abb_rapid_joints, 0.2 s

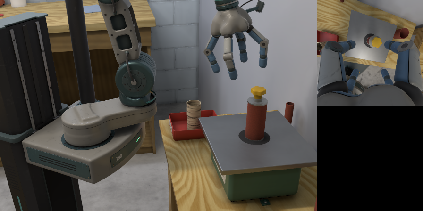R joints -50 27 -20 111 12 75 99, 444 217 374, 23 4 -97, 5 -100 -3, 110, tips 0 -65 158, 64 0 158, 0 64 157, -65 0 157. Torso joints 569. Base. Camera 675 -702 712, -42 79 -44, 89 45 -4
MoveAbsJ [-50.4,26.5,-19.5,111.0,12.4,75.1,98.8], vmax, fine, tool0;
g_MoveTo 110.2;
Set_thumb [0.0,-65.0,158.0];
Set_index [64.2,0.0,157.6];
Set_middle [0.0,64.1,157.4];
Set_ring [-64.5,0.0,157.4];
Set_torso [569.3];
Set_base [0.0,0.0,0.0];

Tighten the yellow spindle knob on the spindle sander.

MoveAbsJ [-59.9,33.0,-31.2,117.6,21.8,71.9,93.2], vmax, fine, tool0;
g_MoveTo 110.5;
Set_index [63.8,0.0,157.4];
Set_middle [0.0,63.8,157.3];
Set_ring [-64.7,0.0,157.0];
